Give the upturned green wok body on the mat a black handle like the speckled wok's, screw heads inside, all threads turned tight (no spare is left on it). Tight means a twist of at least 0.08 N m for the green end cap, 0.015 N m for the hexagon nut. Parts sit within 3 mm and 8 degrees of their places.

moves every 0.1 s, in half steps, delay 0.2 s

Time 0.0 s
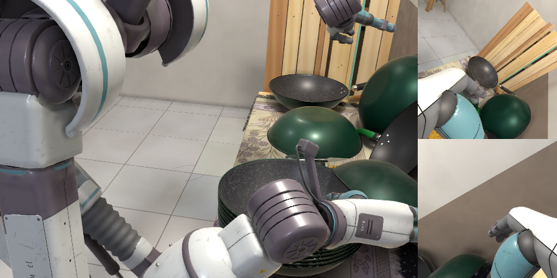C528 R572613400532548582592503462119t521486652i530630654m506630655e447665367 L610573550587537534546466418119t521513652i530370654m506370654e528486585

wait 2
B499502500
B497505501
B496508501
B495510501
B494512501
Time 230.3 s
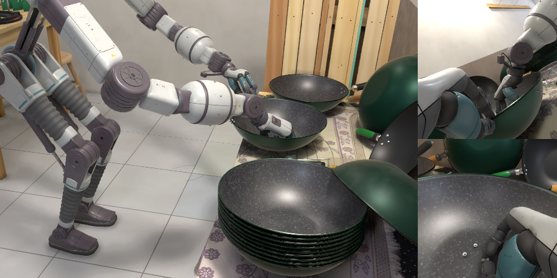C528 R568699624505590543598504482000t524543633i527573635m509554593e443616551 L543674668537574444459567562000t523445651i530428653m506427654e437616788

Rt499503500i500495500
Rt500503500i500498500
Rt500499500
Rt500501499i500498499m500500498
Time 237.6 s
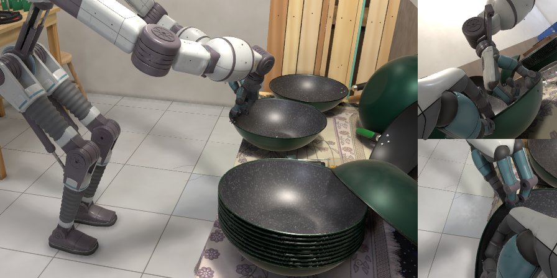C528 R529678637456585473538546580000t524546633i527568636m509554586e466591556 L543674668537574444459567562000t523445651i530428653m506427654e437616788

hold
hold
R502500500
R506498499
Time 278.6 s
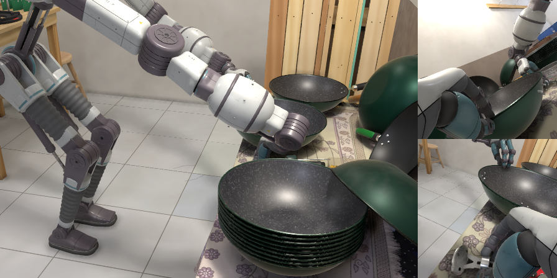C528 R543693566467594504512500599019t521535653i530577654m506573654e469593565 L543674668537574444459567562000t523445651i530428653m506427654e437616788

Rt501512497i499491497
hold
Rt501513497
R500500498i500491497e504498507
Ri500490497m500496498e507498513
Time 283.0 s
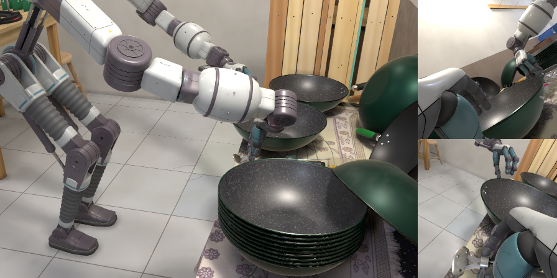C528 R537678571480598502512501599017t521536653i529577655m505571654e442595527 L539667672536575445456566561062t522483653i530401655m506401655e436608795

R438500547503502463500e399510434 L480494469500484533500t500512500i500489500m500488500
R440500547501500463500e406508447 L482494469500484533500t500512500i499489500m500489500
R442502546501500463500e414506456 L482496469500484533500t500511500i499489500m500489500
R444504546501500463500 L482496469498486531500t500508500
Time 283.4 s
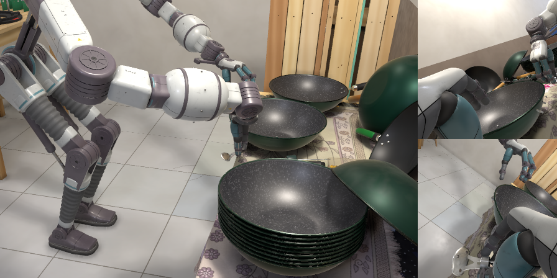C528 R526679580507600500513499599017t521536653i529577655m505571654e421596513 L535665666524582448436554555091t521498653i530386655m506386655e446598798

R446502545501500463500 L482496469500486531500
R452502544501500463500 L481496467500484533500
R459504541499500464500 L482494469500484533500
R465506538499500464500 L482496469500486531500
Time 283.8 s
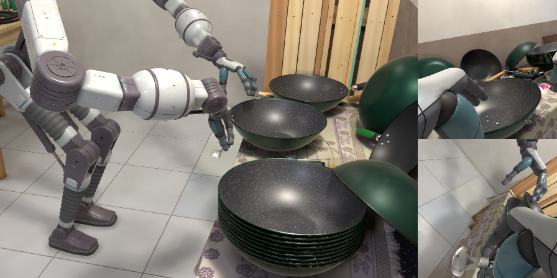C528 R515679590533594499513497599017t521536653i529577655m505571654e405598506 L530665659510586449419537546110t521508653i529377655m506377655e456591795

R465504538499498464500 L484496469500486531500
R467504537499498464500 L481496467500484531500e536490478
R471504536499500464500 L481496467500484531500e534494477
R473506536499500464500 L484496469500486533500
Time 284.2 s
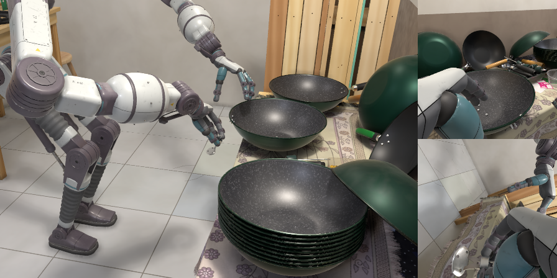C528 R509679598557582497511495599017t522536653i529577655m505571654e393603506 L526664652496586449408516536110t521508653i529377655m506377655e463589791

R475506536498500462500 L482496469500486533500
R475508538498500462500 L482496469500484531500
R475508536498500462500 L482498469500484531500
R476508533498502462500 L487498478500490520500
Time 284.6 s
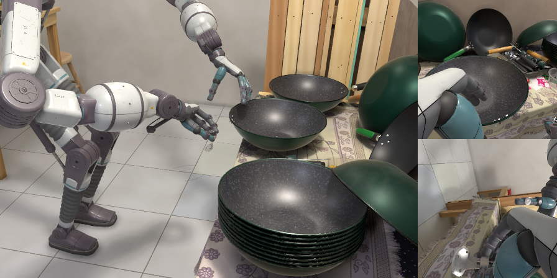C528 R504680606577563496510493599017t522536653i529577655m505571654e376616513 L521663645481583448403493524110t521508653i529377655m506377655e469589786

R476510533499502464500
R478510535497502464500
R480508535496502462500
R482510532496502462500
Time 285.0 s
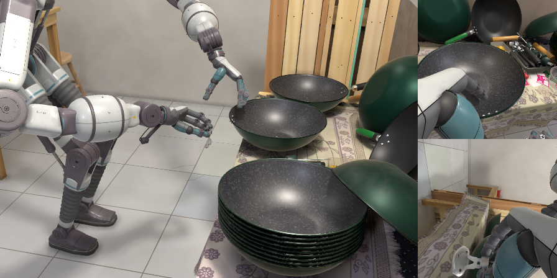C528 R500680613592540496508492599017t522536653i529577655m505571654e359630527 L518663642475581446403482518110t521508653i529377655m506377655e471590784

R484510532499502464500
R486508531499502464500t502515496i500487496
R490508531497502464500
R494510530497500464500
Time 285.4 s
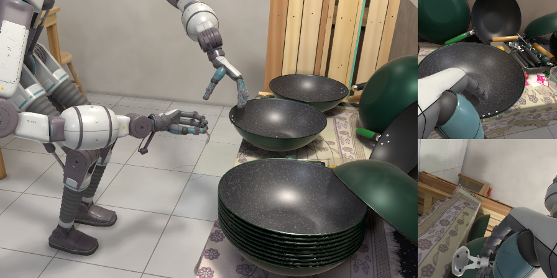C528 R496681621599510494507492599017t521536653i530577655m505571654e348640544 L518663642475581446403482518110t521508653i529377655m506377655e471590784

R501508526499500464500
R507508525499502464500
R511508524499502464500
R513508524497502464500
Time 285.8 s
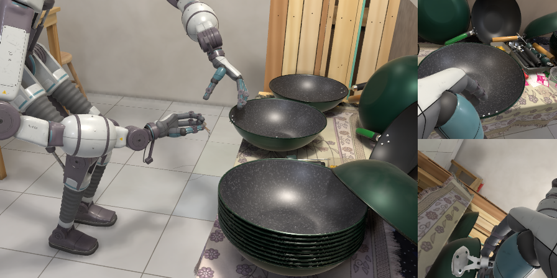C528 R496681627598483494505492600017t521536653i530577655m505571654e347647557 L518663642475581446403482518110t521508653i529377655m506377655e471590784

R515508522497502464500
R516508521499500464500
R518506521499500464500e560520547
R519506523497502464500e566518546
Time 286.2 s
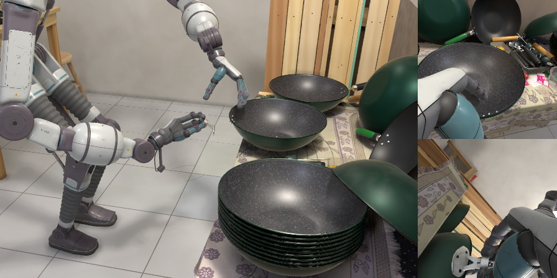C528 R499682631590456494504493600017t521536653i530577655m505571654e355652570 L518663642475581446403482518110t521508653i529377655m506377655e471590784

R520506520497502466500e569516547
R513504514500500478500
hold
hold
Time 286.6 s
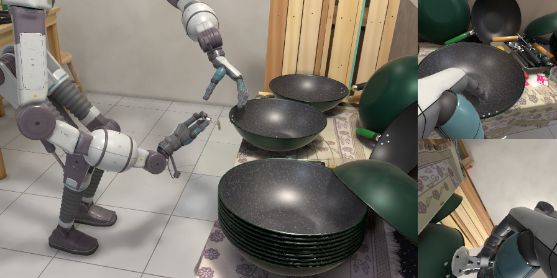C528 R502682636577436494502493600017t521536653i530577655m505571654e369655578 L518663642475581446403482518110t521508653i529377655m506377655e471590784

R500500500
hold
R506500499500500498500 L500508492
R511498496499500496500 L499516484
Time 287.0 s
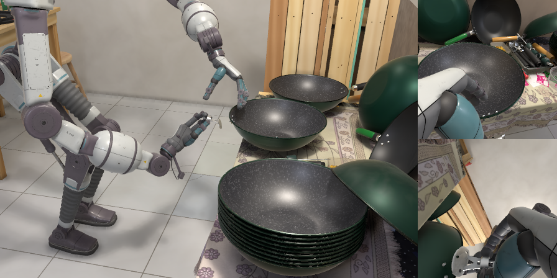C528 R502682636577436494502493600017t521536653i530577655m505571654e369655579 L518663642475581446403482518110t521508653i529377655m506377655e471590784

R515498495501500496500 L498522480
R515496495501500494500 L500522480
R514498497 L498522480
R516498497499500496500 L496522480
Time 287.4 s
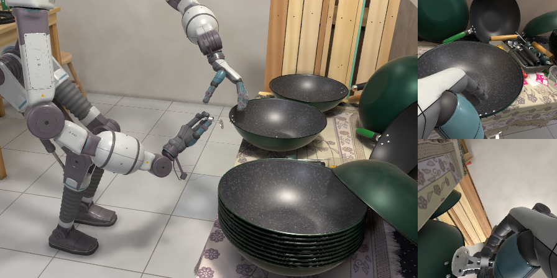C528 R504682635575434494502493600017t521536653i530577655m505571654e373656579 L518666638475581446403482518110t521508653i529377655m506377655e471594780

R515496495501500496500 L491520485
R515496495501500496500 L486518491
Rt504515496 L489512496
R504500499500500498500
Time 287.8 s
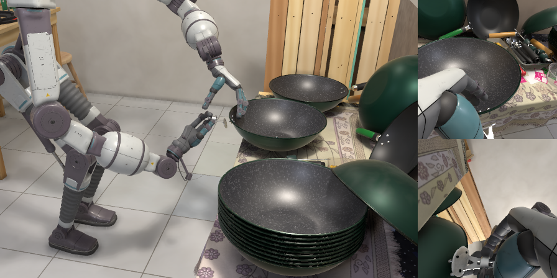C528 R508681634572431494502493600017t521536653i530577655m505571654e377656580 L516671634475581446403482518110t521508653i529377655m506377655e471598777

L500500500
Le506492499
hold
hold
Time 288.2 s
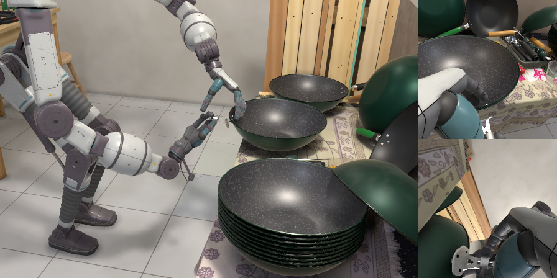C528 R508681634572431494502493600017t522536653i530577655m505571654e378656581 L516672634475581446403482518110t521508653i529377655m506377655e471598777

hold
hold
Li501499499
hold
Li500500499
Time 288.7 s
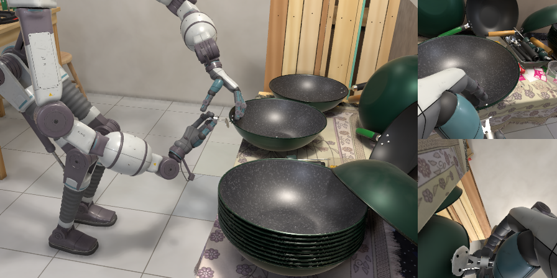C528 R508681634572431494502493600017t522536653i530577655m505571654e378655581 L516672634475581446403482518110t521508653i530377655m506377655e471598777

Li500503500
Li500505501
hold
Li500503500
hold
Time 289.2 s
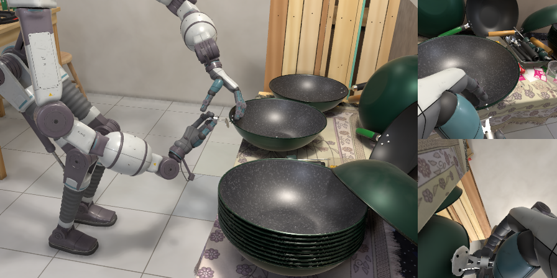C528 R508681634572431494502493600017t522536653i530577655m505571654e378655581 L516672634475581446403482518109t521508653i530380655m506377655e471598777

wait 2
L500502500
hold
L500504500
hold
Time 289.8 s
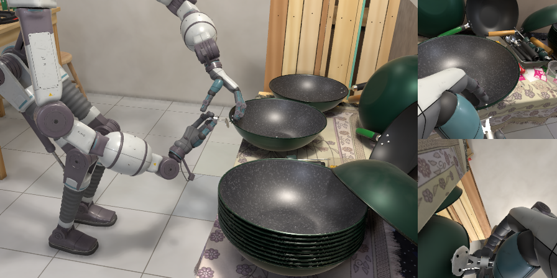C528 R508681634572431494502493600017t522536653i530577655m505571654e378655581 L516672634475581446403482518107t521508653i530383655m506377655e471598777

Rt502515496i499486495m501498499 L500502498
L500502498
hold
L498502500
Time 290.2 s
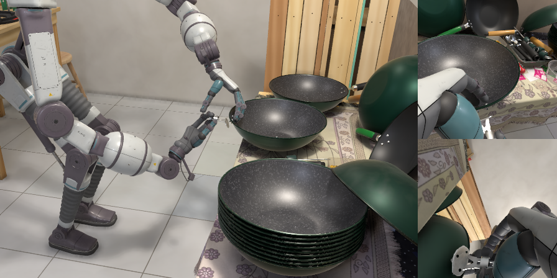C528 R508681634572431494502493600017t522536653i530577654m506571654e378655581 L516673634475581446403482518107t521508653i530383655m506377655e471598777

hold
L498500500
L498500500
hold
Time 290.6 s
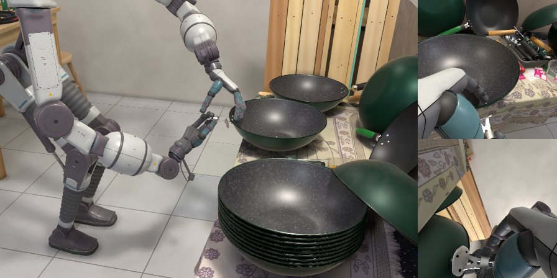C528 R508681634572431494502493600017t522536653i530576654m506571654e378655581 L515673634475581446403482518108t521508653i530383655m506376655e471598777

hold
R502498500500498498500
R506496499499498496500
R508494498499500496500
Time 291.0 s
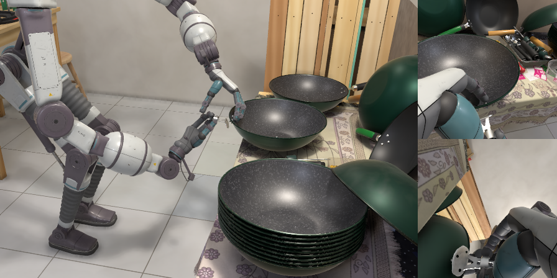C528 R508681634571430494501493600017t522536653i530576654m506571654e378655581 L515673634475581446403482518108t521508653i530382655m506376655e471598777

R506494501499500496500
R506496501
R506496501
R504498499
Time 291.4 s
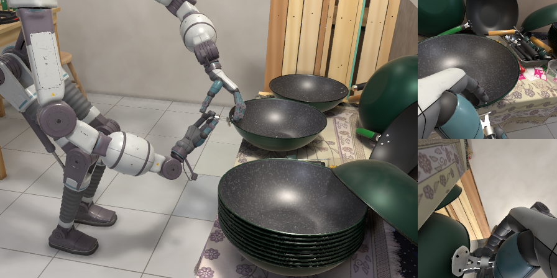C528 R510680634570428495501494600017t522536653i530576654m506571654e380655581 L515673634475581446403482518108t521508653i530382654m506376655e471598777

hold
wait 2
R502500500
R504498499
hold
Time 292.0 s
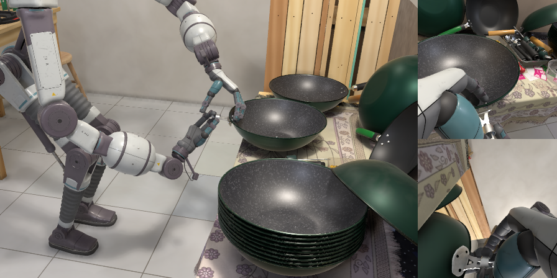C528 R510680634570428495501494600017t522536653i530576654m506571654e381655581 L515673634475581446403482518108t521508653i530382654m506376655e471598777

R502498500
hold
R502498500
hold
R500500502
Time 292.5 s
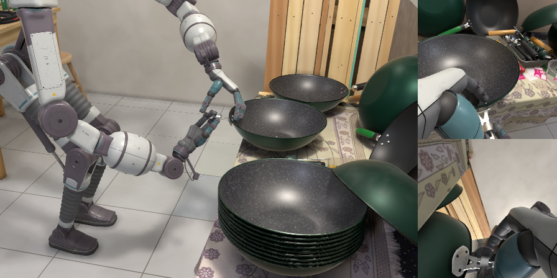C528 R511679634570428495501494600017t522536653i530576654m506571654e381655581 L515673634475581446403482518108t521508653i530382654m506376655e471598777

R500500502
hold
R500498502
hold
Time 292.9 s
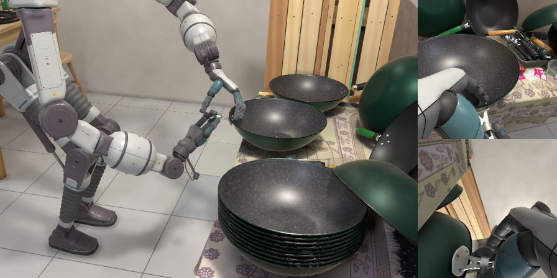C528 R511679634570428495501494600017t522536653i530576654m506571654e381655581 L515673634475581446403482518108t521508653i530382654m506376655e471598777

hold
R500500498
R499500496
R501500496
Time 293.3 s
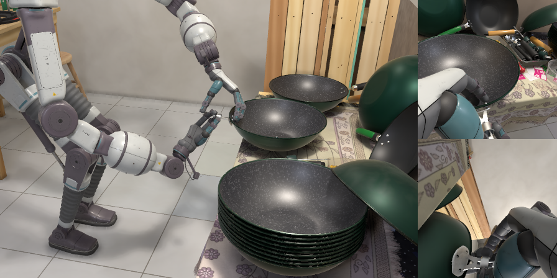C528 R511679634570428495501494600017t522536653i530576654m506571654e381655581 L515673634475581446403482518108t521508653i530382654m506376655e471598777

hold
R502502500
R500502502
hold
